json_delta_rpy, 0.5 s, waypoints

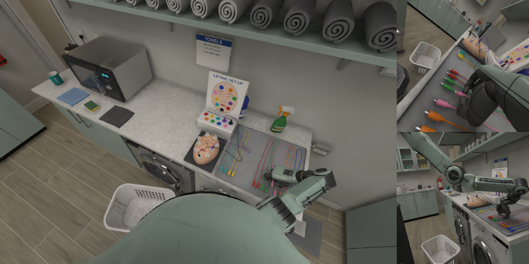R 470 -365 25, 4 2 -100, 48 88 4, 0, tips 23 46 128, 24 72 130, 8 52 78, -13 50 70. Base. Camera 104 8 911, 60 7 -80, 11 -99 0

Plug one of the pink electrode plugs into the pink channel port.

{"arm": {"position": {"x": 14.4, "y": 6.6, "z": 15.0}, "thumb": {"thumb_x": 1.5, "thumb_y": 13.5, "thumb_z": -7.5}, "index": {"index_x": 2.5, "index_y": -13.1, "index_z": -6.5}, "middle": {"middle_x": 0.0, "middle_y": 1.8, "middle_z": -0.2}, "ring": {"ring_x": 0.0, "ring_y": 0.4, "ring_z": -1.1}}}
